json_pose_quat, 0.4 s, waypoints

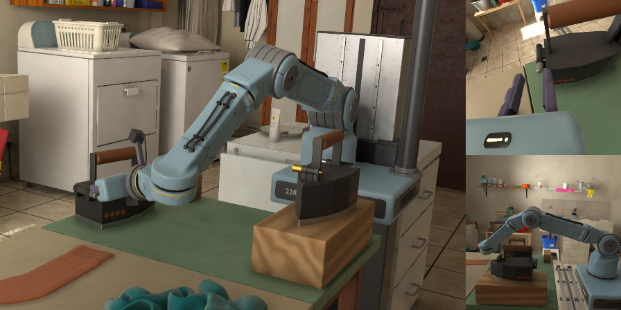R 665 -249 106, -23 -93 -27, -97 23 3, 31. Base. Camera 1660 542 467, -87 -45 -22, -47 88 6
{"arm": {"position": [0.665, -0.249, 0.106], "rotation": [0.479, 0.502, -0.621, 0.366], "gripper": 0.031}, "base": [0.000, 0.000, 0.000]}

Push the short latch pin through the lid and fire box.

{"arm": {"position": [0.605, -0.242, 0.183], "rotation": [0.358, 0.584, -0.679, 0.265]}}
